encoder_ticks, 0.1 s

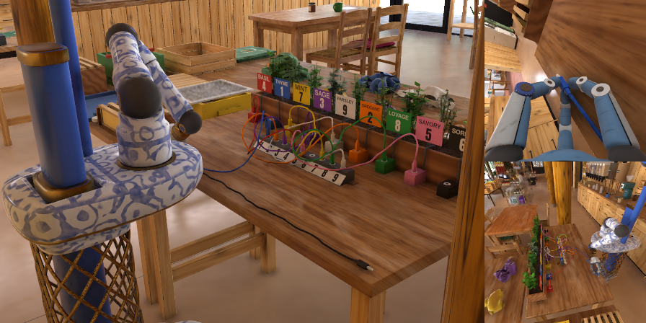R joints -77 67 -39 134 139 90 21, 297 374 842, 3 84 -55, -2 -55 -84, 14, tips 0 -17 147, 12 7 147, -12 7 147. Torso joints 577. Base. Camera -481 -1269 1505, 52 77 -38, 82 -57 -4
1175,2816,1599,3577,3634,3075,2290,14,0,-17,147,12,7,147,-12,7,147,577,0,0,2048

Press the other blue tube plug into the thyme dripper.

1175,2816,1599,3577,3634,3075,2290,0,0,-5,140,-5,-3,136,5,-3,136,577,0,0,2048
